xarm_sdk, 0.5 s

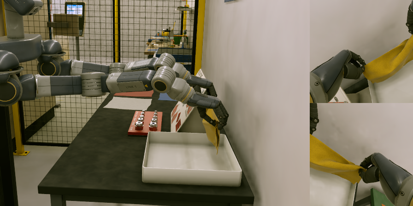R 776 -161 193, 35 1 -94, 94 1 35, 0, tips 16 50 119, 20 64 126, 4 62 125, -12 57 122, -27 59 109. L 774 42 206, 35 0 -94, -94 0 -35, 0, tips 19 -50 120, 26 -59 126, 4 -51 123, -12 -50 122, -28 -52 110. Base. Camera 624 -1196 554, -5 96 -27, 100 6 2
right.set_servo_cartesian([776.2, -160.8, 192.7, 159.6, -0.3, 90.5])
right.set_gripper_position(0)
right.move_thumb(15.9, 49.6, 119.2)
right.move_index(19.9, 63.6, 125.5)
right.move_middle(3.7, 62.3, 124.7)
right.move_ring(-12.0, 57.4, 121.8)
right.move_little(-27.5, 59.1, 109.1)
left.set_servo_cartesian([773.5, 41.8, 206.4, -159.4, 0.1, -89.7])
left.set_gripper_position(0)
left.move_thumb(18.9, -50.4, 119.9)
left.move_index(26.2, -59.0, 125.8)
left.move_middle(4.5, -50.6, 123.3)
left.move_ring(-12.4, -50.0, 121.9)
left.move_little(-27.6, -52.0, 109.5)
base.move(0.0, 0.0, 0.0)

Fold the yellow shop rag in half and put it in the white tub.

right.set_servo_cartesian([813.1, -160.3, 153.2, 156.2, -0.3, 90.5])
right.move_thumb(19.3, 71.5, 106.2)
right.move_index(20.1, 41.7, 117.1)
right.move_middle(4.2, 52.9, 120.6)
right.move_ring(-12.1, 58.2, 121.8)
right.move_little(-27.4, 59.6, 109.2)
left.set_servo_cartesian([810.2, 42.0, 171.4, -156.2, 0.1, -89.6])
left.move_thumb(20.1, -73.5, 105.7)
left.move_index(19.5, -36.9, 115.9)
left.move_middle(4.8, -44.2, 119.7)
left.move_ring(-12.4, -50.3, 121.9)
left.move_little(-27.4, -52.7, 109.5)
